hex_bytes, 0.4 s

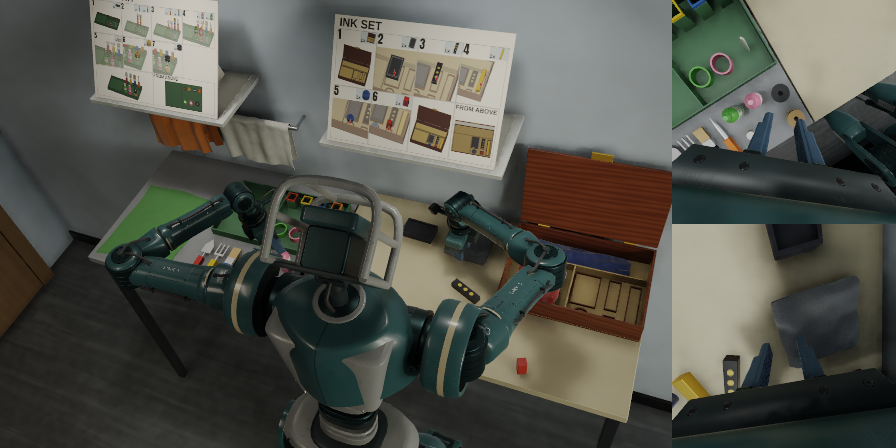R 131 1465 1144, 4 99 11, 49 -12 86, 34. L -354 1331 1114, 25 97 4, 37 -5 -93, 31. Base. Camera 1512, -11 75 65, 99 15 0

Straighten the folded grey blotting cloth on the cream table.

80882A9127FF8057E7AFC800800800800800800B8A800800800
